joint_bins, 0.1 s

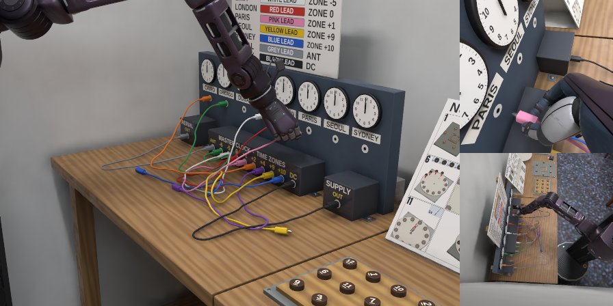R joints -30 113 -50 81 40 -8 -138, 264 -708 136, 70 -25 -67, -66 -58 -47, 3, tips 14 28 104, 13 50 105, 6 38 54, -9 36 48, -18 35 44. Torso joints 720. Base. Camera -1001 -714 492, 94 12 -31, 12 -99 0

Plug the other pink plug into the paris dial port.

115 131 132 122 132 138 128 0 128 128 128 128 128 128 128 128 128 128 128 128 128 128 128 128 128 128 128
